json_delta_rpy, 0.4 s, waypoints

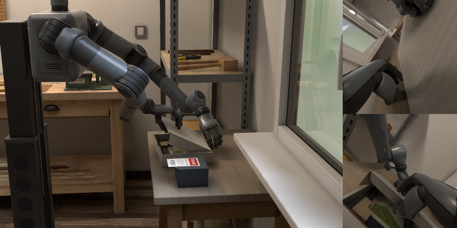R 463 107 119, 33 11 -94, 89 30 35, 38, tips 17 24 123, 26 79 125, 6 78 125, -15 73 121. L 640 121 36, 29 -12 -95, -21 96 -18, 27, tips 17 -25 124, 25 -69 125, 6 -69 125, -15 -69 121. Base. Camera 446 -1736 699, 1 96 -27, 100 -1 0

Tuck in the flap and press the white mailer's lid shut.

{"right": {"position": {"x": -0.2, "y": -1.4, "z": 1.5}, "rotation": {"roll": 0.0, "pitch": -1.0, "yaw": 0.5}, "thumb": {"thumb_x": -0.9, "thumb_y": -0.9, "thumb_z": 0.1}, "index": {"index_x": 0.0, "index_y": -2.4, "index_z": -0.3}, "middle": {"middle_x": 0.0, "middle_y": 1.0, "middle_z": 0.0}, "ring": {"ring_x": 0.4, "ring_y": 0.3, "ring_z": -0.1}}, "left": {"position": {"x": 0.1, "y": 0.0, "z": -0.1}, "thumb": {"thumb_x": 0.6, "thumb_y": -0.5, "thumb_z": 0.3}, "index": {"index_x": 0.0, "index_y": -0.8, "index_z": 0.1}, "ring": {"ring_x": -0.2, "ring_y": 0.0, "ring_z": 0.0}}, "base": {"forward": 0.1, "left": 0.0, "turn_left": 0.0}}
